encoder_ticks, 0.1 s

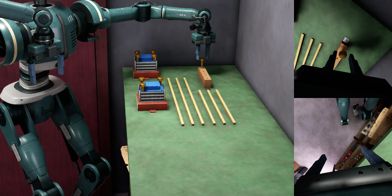R joints -20 133 42 134 -50 73 -119, 291 -198 1052, 0 0 -100, 0 100 0, 110. L joints 61 87 -63 54 -90 88 119, 326 719 903, 0 0 -100, 47 89 0, 37. Torso joints 358. Base. Camera 1562 -1133 1623, -60 70 -39, 76 65 0
1824,3564,2529,3575,1476,2873,699,110,2747,3032,1331,2658,1020,3045,3401,37,358,0,0,2048

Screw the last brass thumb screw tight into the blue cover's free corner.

1824,3564,2529,3575,1476,2873,699,110,2734,3032,1324,2655,1035,3029,3399,37,358,0,0,2048
